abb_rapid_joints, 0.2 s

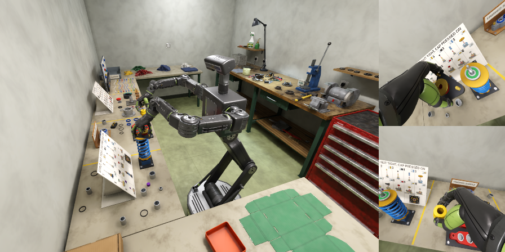R joints 109 84 -104 105 -85 48 -140, 496 -365 308, 9 49 -87, 98 -19 -1, 31, tips 16 22 124, 24 67 125, 7 68 125, -10 43 56, -22 42 51. L joints 99 12 -89 89 62 -84 78, 541 -36 308, 1 1 -100, -100 2 -1, 80, tips 15 -1 125, 25 -96 126, 5 -96 125, -10 -42 56, -21 -41 51. Torso joints 461. Base. Camera 607 951 929, -30 -80 -51, -94 35 0
T_ROB_R: MoveAbsJ [108.7,84.4,-104.0,104.5,-84.5,48.2,-139.8], vmax, fine, tool0;
T_ROB_R: g_MoveTo 31.0;
T_ROB_R: Set_thumb [15.5,21.6,124.4];
T_ROB_R: Set_index [23.7,67.2,125.3];
T_ROB_R: Set_middle [6.5,68.1,125.3];
T_ROB_R: Set_ring [-10.3,42.9,55.7];
T_ROB_R: Set_little [-22.0,41.7,51.1];
T_ROB_L: MoveAbsJ [98.9,11.7,-89.4,89.1,61.9,-84.1,77.7], vmax, fine, tool0;
T_ROB_L: g_MoveTo 79.7;
T_ROB_L: Set_thumb [15.2,-1.3,124.9];
T_ROB_L: Set_index [24.7,-95.8,126.1];
T_ROB_L: Set_middle [4.8,-96.3,125.3];
T_ROB_L: Set_ring [-10.3,-41.8,56.2];
T_ROB_L: Set_little [-21.5,-41.1,51.4];
Set_torso [461.2];
Set_base [0.0,0.0,0.0];

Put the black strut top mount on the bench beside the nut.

T_ROB_R: MoveAbsJ [108.7,84.4,-104.1,104.5,-84.6,48.1,-139.8], vmax, fine, tool0;
T_ROB_R: g_MoveTo 16.4;
T_ROB_R: Set_thumb [17.2,42.6,119.4];
T_ROB_R: Set_index [21.9,56.5,122.3];
T_ROB_R: Set_middle [6.1,58.3,121.6];
T_ROB_R: Set_ring [-10.6,42.4,56.2];
T_ROB_R: Set_little [-21.3,40.9,51.8];
T_ROB_L: MoveAbsJ [95.0,18.1,-91.9,96.0,57.9,-81.6,79.7], vmax, fine, tool0;
T_ROB_L: g_MoveTo 65.1;
T_ROB_L: Set_thumb [16.5,-35.4,122.0];
T_ROB_L: Set_index [22.4,-78.5,127.3];
T_ROB_L: Set_middle [6.2,-78.0,124.3];
T_ROB_L: Set_ring [-10.5,-42.0,55.9];
T_ROB_L: Set_little [-21.0,-41.0,51.4];
Set_base [0.1,-0.1,0.0];
